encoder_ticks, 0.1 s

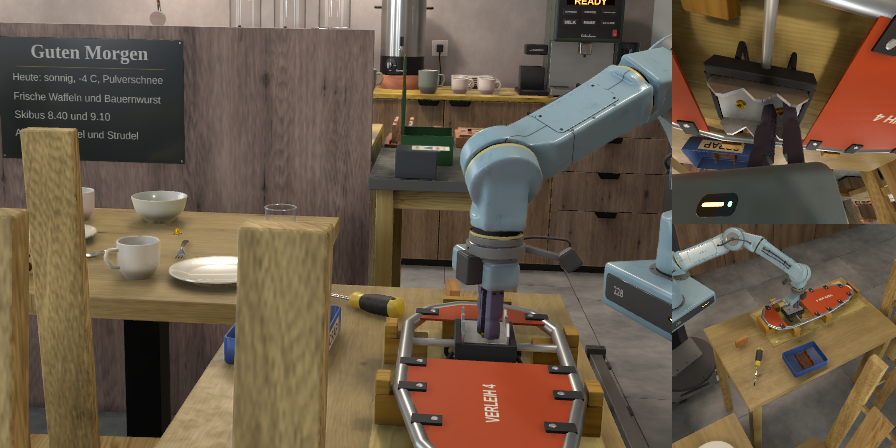R joints -50 60 -36 62 11 79 -9, 610 371 75, 1 -1 -100, -5 100 -1, 9. Torso joints 485. Base. Camera 1077 1418 445, -25 -95 -21, -97 25 2
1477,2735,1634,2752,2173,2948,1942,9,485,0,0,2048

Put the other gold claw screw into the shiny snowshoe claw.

1453,2760,1558,2740,2233,2988,2213,0,485,0,0,2048
